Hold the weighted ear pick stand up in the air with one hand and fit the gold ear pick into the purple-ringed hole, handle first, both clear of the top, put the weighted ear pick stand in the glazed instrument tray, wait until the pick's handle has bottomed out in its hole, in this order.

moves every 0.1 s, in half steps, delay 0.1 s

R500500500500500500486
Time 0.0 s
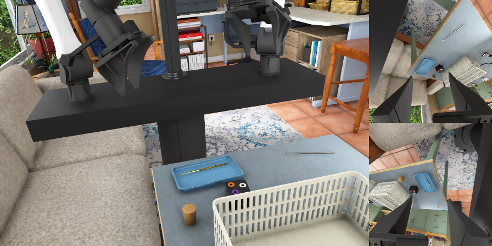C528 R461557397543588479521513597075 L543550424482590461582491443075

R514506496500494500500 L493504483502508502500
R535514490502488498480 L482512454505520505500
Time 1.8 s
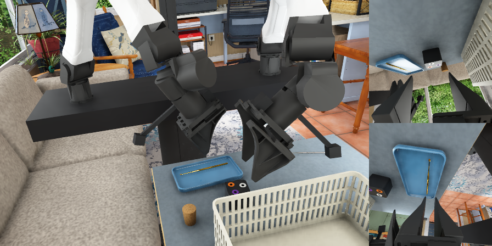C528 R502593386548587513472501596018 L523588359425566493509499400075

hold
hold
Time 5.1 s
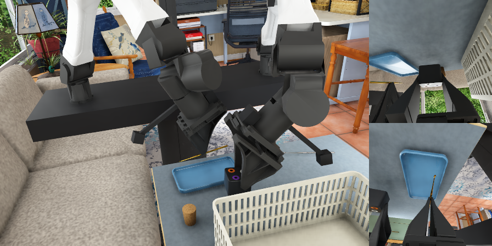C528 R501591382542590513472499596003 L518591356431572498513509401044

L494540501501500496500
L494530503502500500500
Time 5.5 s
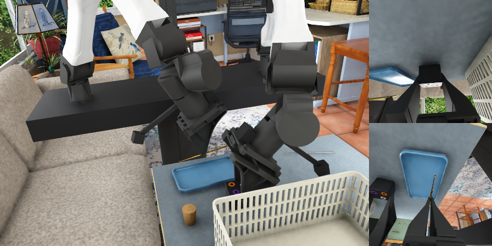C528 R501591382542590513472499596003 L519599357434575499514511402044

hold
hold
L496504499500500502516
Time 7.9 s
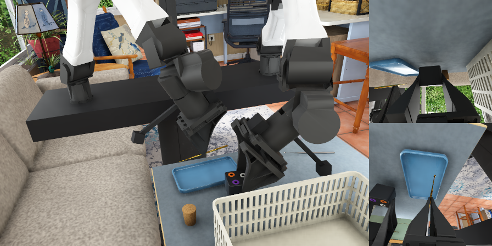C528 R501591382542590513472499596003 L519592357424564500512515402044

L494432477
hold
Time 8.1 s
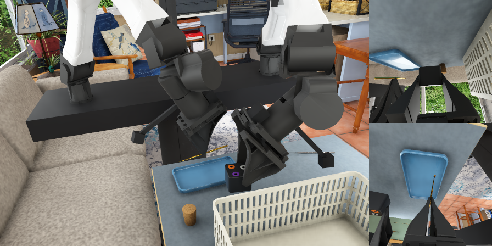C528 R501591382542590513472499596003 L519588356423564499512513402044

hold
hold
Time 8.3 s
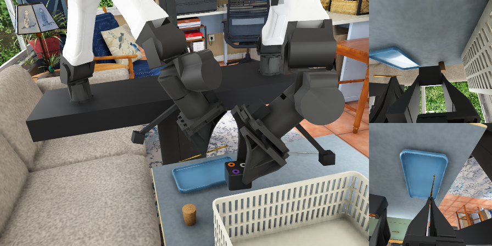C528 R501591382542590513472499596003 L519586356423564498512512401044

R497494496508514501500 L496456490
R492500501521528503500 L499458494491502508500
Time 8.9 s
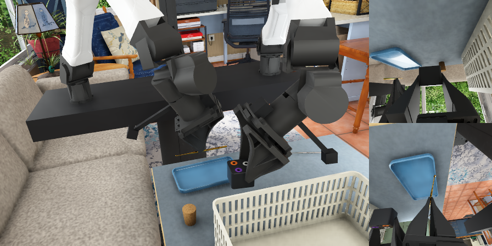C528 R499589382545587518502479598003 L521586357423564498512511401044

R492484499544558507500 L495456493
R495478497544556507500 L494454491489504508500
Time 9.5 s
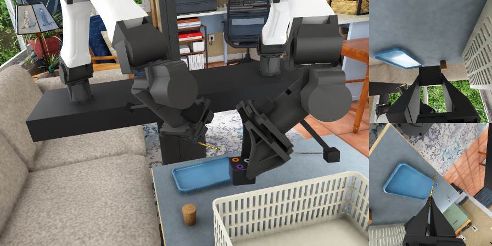C528 R497582381552581526554445564003 L521585358423563499510510401044

R503468483546554509500 L494452491487504510500
R503464481548554508500 L491454491487504510500
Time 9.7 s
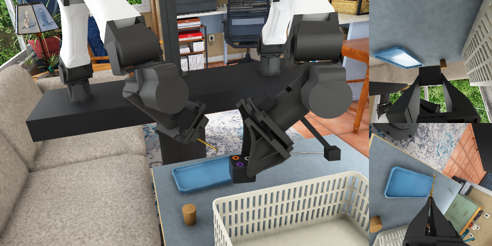C528 R498579379555579527566439544003 L521584358422563499509509401044

R506462477548552508500 L485450492487504510500
R504460475548552508500 L479450493487506510500
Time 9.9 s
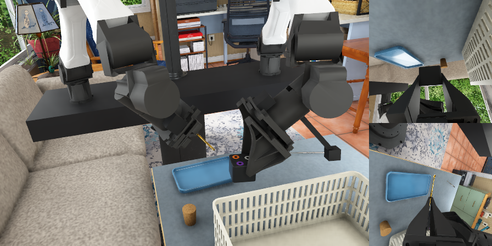C528 R498575378558576529573436521003 L521583358422563499508508401044

R505460471550552508500 L478450489484506511500
R505458469550552508500 L477448485481506509500
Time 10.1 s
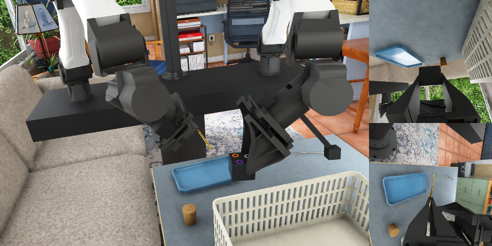C528 R498571375561573530577436498003 L520583358422562499507507401044

R506458465552550508500 L475446486481506509500
R504458463552548508500 L473446486484508511500
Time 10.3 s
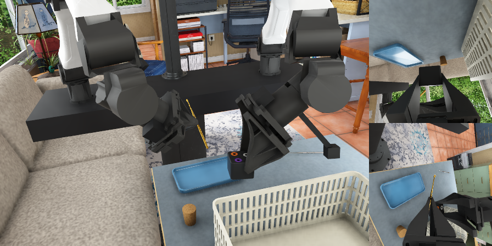C528 R499567372565570531576441474003 L520582358421562498506505400044

R505460459554550508500 L474448488484508511500
R505462459554548508500 L473444486484506511500
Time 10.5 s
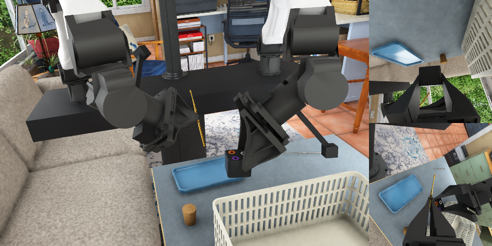C528 R499562369568566531572449453003 L519581358421561499504504400044

R508464460554546508500 L469442485
R510470462554544508500 L465440485484504511500
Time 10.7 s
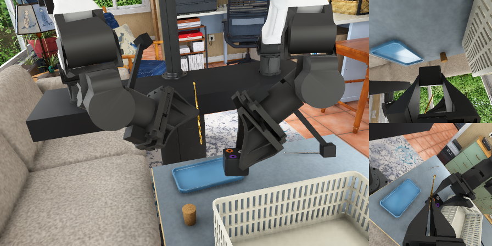C528 R500559366571564531566458438003 L518580358421561499504503400044

R511482468550540506500 L464436479482504513500
R512490476543534505500 L464432475482506513500
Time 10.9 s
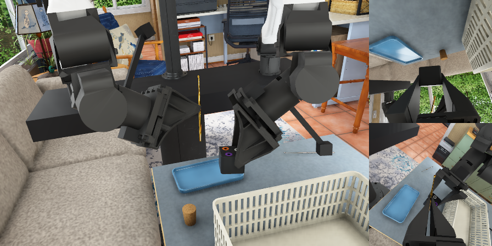C528 R501555362574559531554475419003 L515578358420560499503502400044

R518488487533524503500 L466436477484504511500
R520482499522514500500 L468436479484504511500
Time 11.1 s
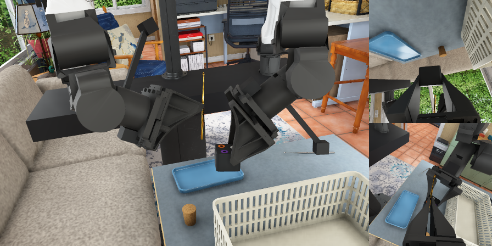C528 R503554360577556531545487412003 L513577357420560499502500400044

R512484500512508498500
R509488505
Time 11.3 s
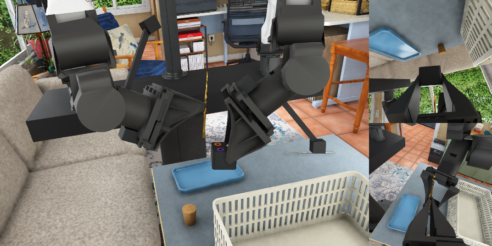C528 R504553359578555531541493409003 L512576357419559499501499400044

R507488507502500498500
hold
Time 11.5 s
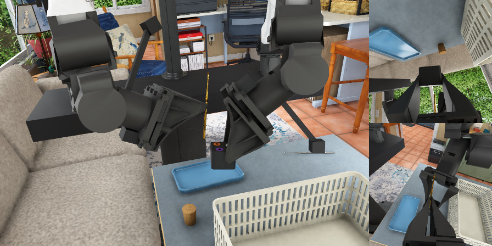C528 R505553359578555531541494409003 L512576357419559499501499400044

R505484503
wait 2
R512498496501500496500
R518508489503500495500
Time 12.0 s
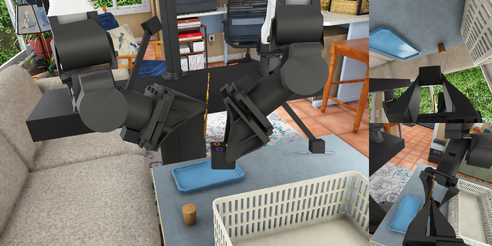C528 R505553359578555531541495409003 L512576357419559499501499400044

R526514486505498493500
R528516487505498493500
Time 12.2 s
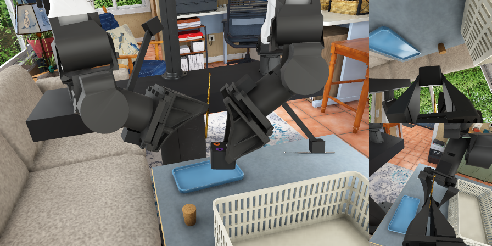C528 R505554359578554531540495409003 L512576357419559499501499400044

R527516490505500493500
R523514492
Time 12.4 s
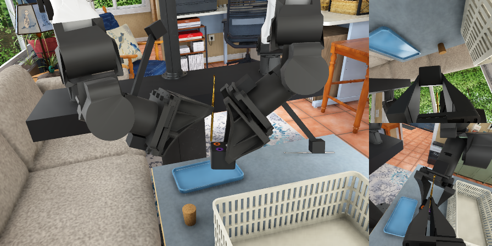C528 R507554357579552532541495409003 L512576357419559499501499400044

R519510493503500495500
hold
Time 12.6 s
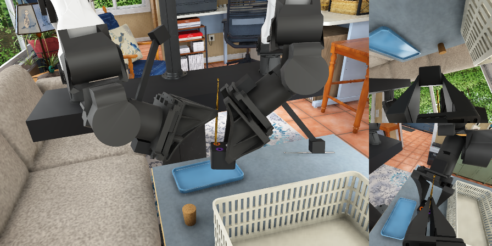C528 R509556356580551533540496409003 L512576357419559499501499400044

R510502498501498496500
hold
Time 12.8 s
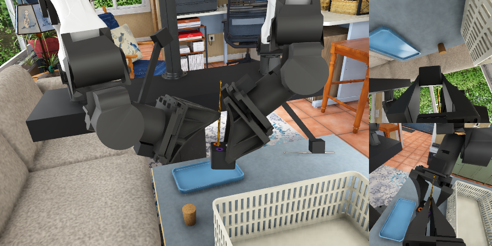C528 R510557356580550533540496409003 L512576357419559499501499400044

R508502499
hold
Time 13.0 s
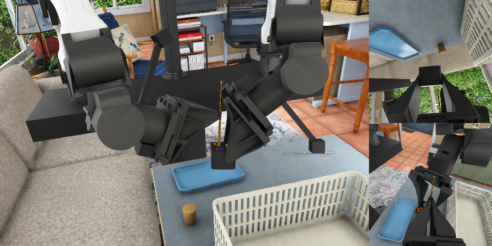C528 R510556356580550533540496409003 L512576357419559499501499400044

R506504501
R505508505504500499500
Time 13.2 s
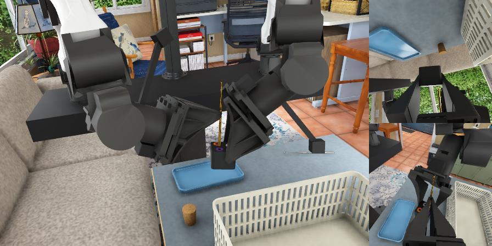C528 R511556355580550533540495409003 L512576357419559499501499400044

R503510508
R504502510502498500500
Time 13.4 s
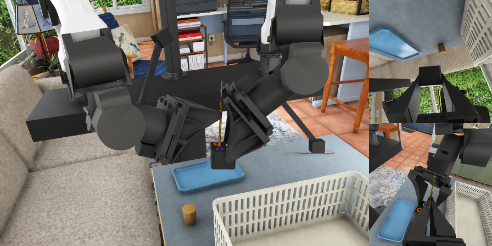C528 R511556355580550533540496408003 L512576357419559499501499400044

R504490510500498498500
R503488508
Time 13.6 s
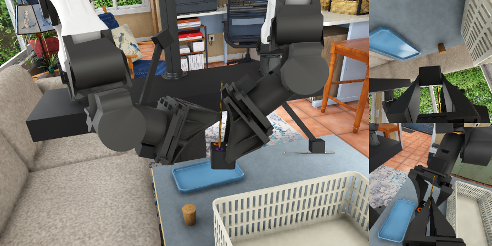C528 R511557356580550533540496409003 L512576357419559499501499400044

hold
hold
R503504506500500500500
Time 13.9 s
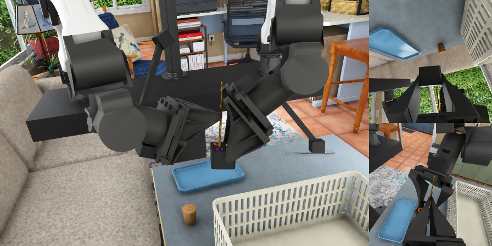C528 R511557356580550533540496409003 L512576357419559499501499400044

R501518504502500502500
R501518504502498500500
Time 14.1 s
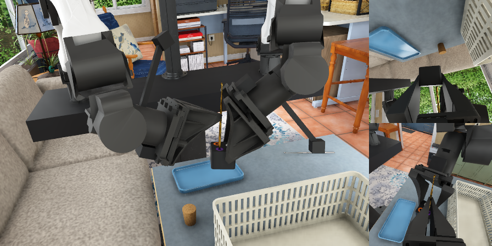C528 R511558356580550533540497408003 L512576357419559499501499400044

R500518502
R498522500
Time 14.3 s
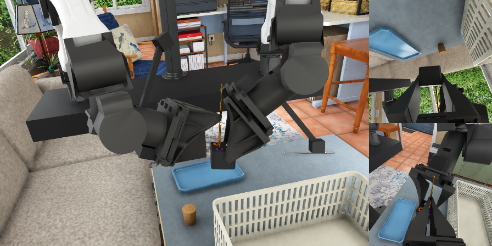C528 R510558356580550533540496409003 L512576357419559499501499400044

R495526497502500502500
R495530495
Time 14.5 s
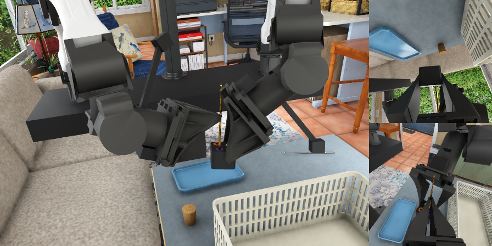C528 R510558356580549533540495409003 L512576357419559499501499400044

R495534495
hold
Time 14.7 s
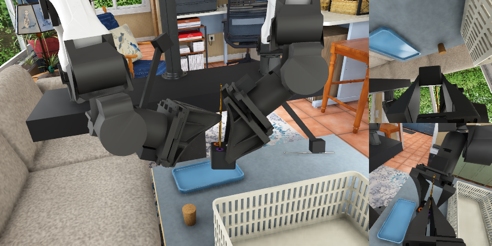C528 R510558356581549533541495409003 L512576357420560499501499400044

hold
R497516494501502504500
R499502494
R499490494498500502500
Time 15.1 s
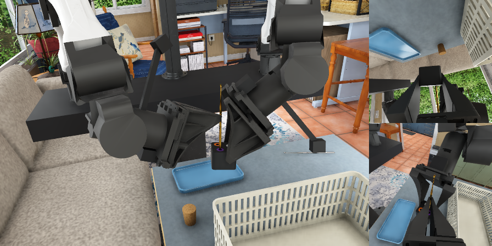C528 R510558356581548533541495409003 L512576357420560499501499400044

R499480492494500501500
R499480492
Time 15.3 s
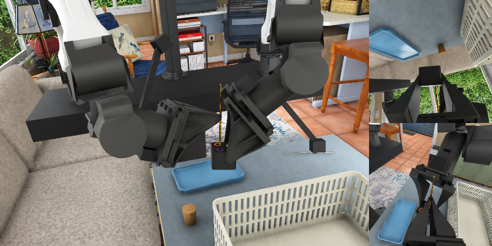C528 R510558356581548534541496409003 L512576357420560499501499400044

R499486492
hold
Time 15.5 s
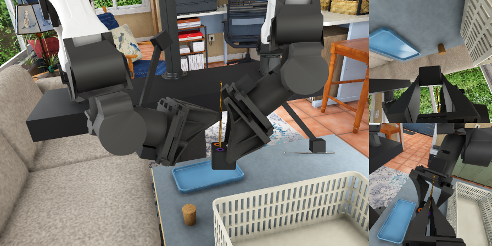C528 R510557356581549534541496409003 L512576357420560499501499400044

hold
R499500494496500501500
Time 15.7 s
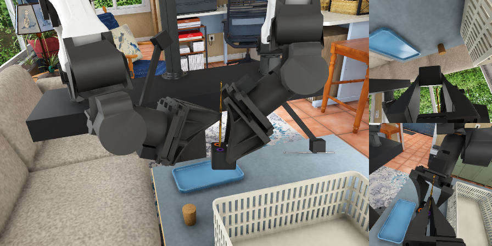C528 R510557356581549534541496409003 L512576357420560499501499400044

R501512494500500500500
R500520498500500502500
R498528500502500502500
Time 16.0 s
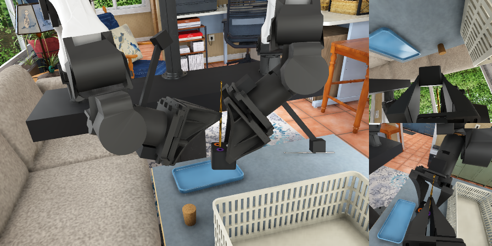C528 R510557355581549534541496409003 L512576357420560499501499400044

R494530499
R494532499
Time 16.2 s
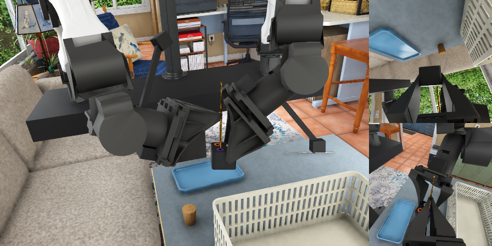C528 R510557355581549533541495409003 L512576357420560499501499400044

R494532499
R493530497
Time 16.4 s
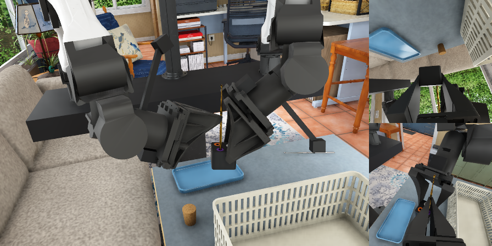C528 R510558355581549534541495409003 L512576357420560499501499400044

R494526499
R496520499
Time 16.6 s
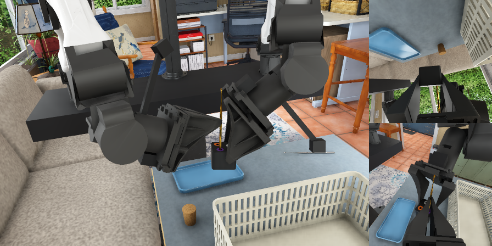C528 R510560355580549534541496409003 L512576357420560499501499400044

hold
hold
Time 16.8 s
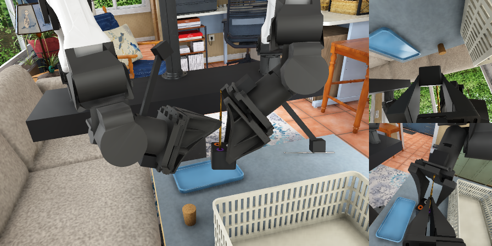C528 R510561355580549534541496409003 L512576357420560499501499400044

R496526499501500504500
R498534500
R495540497
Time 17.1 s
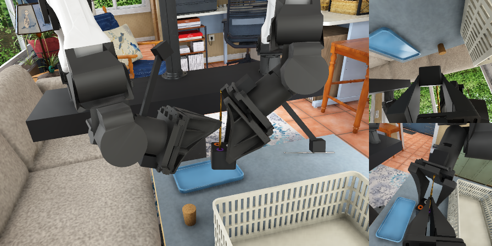C528 R510561355580549534541496409003 L512576357420560499501499400044

R491542495
R493540497
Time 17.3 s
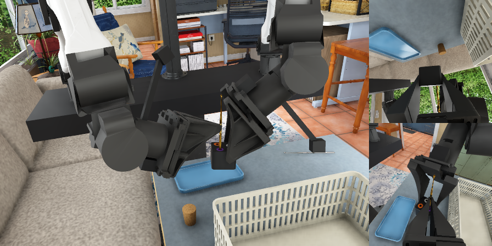C528 R510563355580549534541496409003 L512576357420560499501499400044

R494534499
R494528499
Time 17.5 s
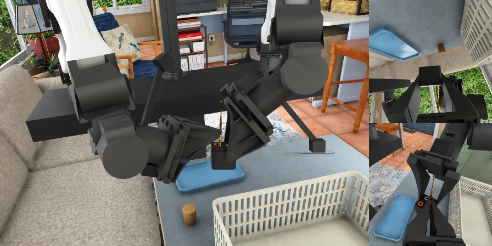C528 R510565355580549534541496409003 L512576357420560499501499400044

hold
hold
R496520501500500502510 L485452482487502510500
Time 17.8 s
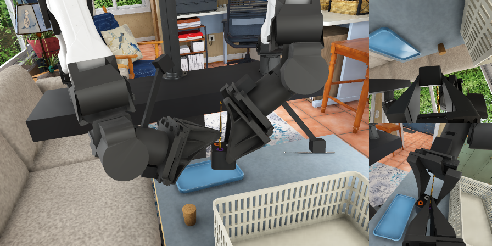C528 R510566354580549534541496409003 L512576357420560499501499400044

R496512499 L487456484
R489508494502500500500 L485456484487502508500
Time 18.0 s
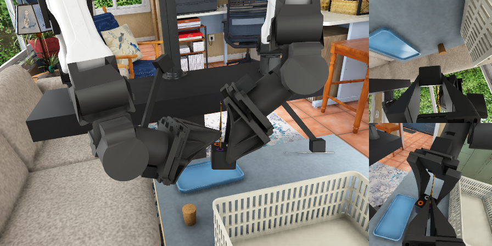C528 R510565355580549534541496409012 L512576357420560499501499400044

R480504489
R466500479502500498500
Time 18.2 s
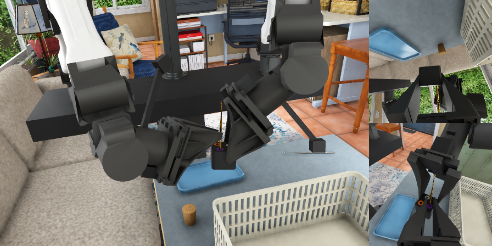C528 R509566355580549534541496409013 L512576357420560499501499400044

R455498473498500498500 L488462488489502508500
R449502472490498502500 L483480507497508505500
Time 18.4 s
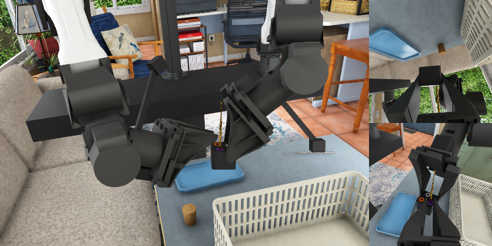C528 R506566353580549535541497409013 L512576357420560499501499400044

R447506474481492509517 L476498530504514499500
R444508477468484515500 L466510554506516497500
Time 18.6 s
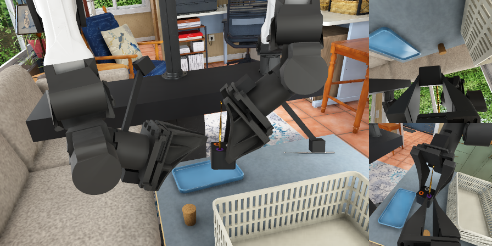C528 R502565351580550533542494409013 L512576358420560500500500400044

R442504481460478517533 L460518567504518497500
R451492486458476517500 L465524572506516499500
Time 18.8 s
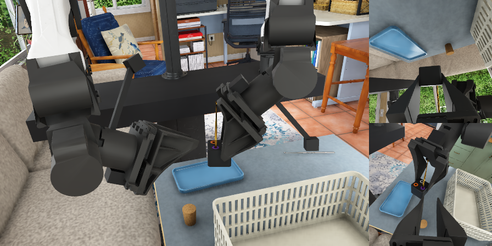C528 R497564348576557532547487413030 L510578363422562506495503400044

R464482488462478514525 L473518559504512501500
R470490491472482513500 L479516536500508502500
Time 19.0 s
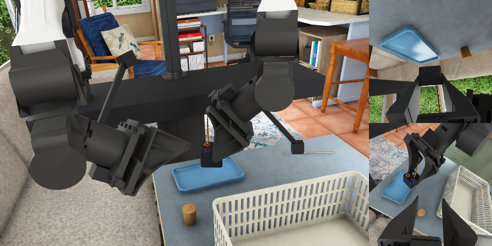C528 R492564347570565529555478419050 L507584372424564514490510401044

R472502492481488509500 L484518517498508502500
R480502491489494506500 L486506500
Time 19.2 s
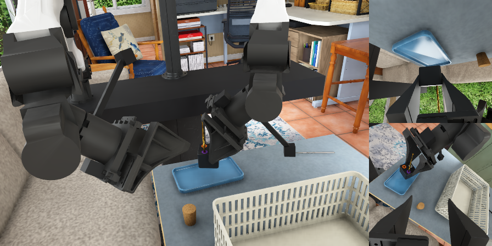C528 R489564347565571528561473425075 L506589378426565519488514402044

L487502496
hold
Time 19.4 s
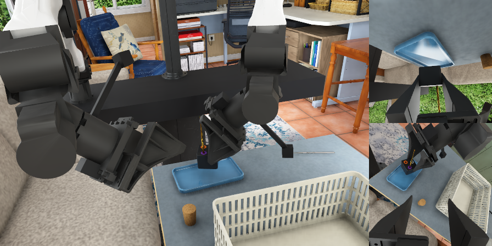C528 R488565347563573527563472428075 L506590379427565519486514402044

R495498497
L490502502499502506500
